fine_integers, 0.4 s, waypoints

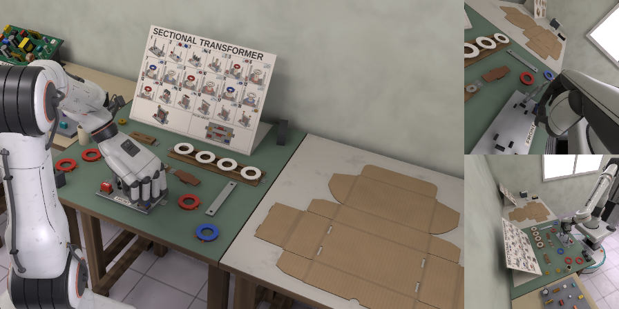R 430 4 34, 0 0 -100, -11 -99 0, 0, tips 24 56 153, 27 74 155, 9 62 104, -14 57 93, -30 56 83. Base. Camera -444 -493 899, 77 24 -58, 33 -94 5
42951,378,3406,-31352,1706,-60,0,2441,5598,15302,2681,7380,15501,918,6199,10384,-1381,5697,9251,-3035,5590,8303,0,0,0

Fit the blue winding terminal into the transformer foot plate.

42985,398,3408,-31351,1696,-59,1428,2429,4170,15484,2469,9184,15693,912,6194,10459,-1381,5699,9364,-2994,5610,8328,12,33,0
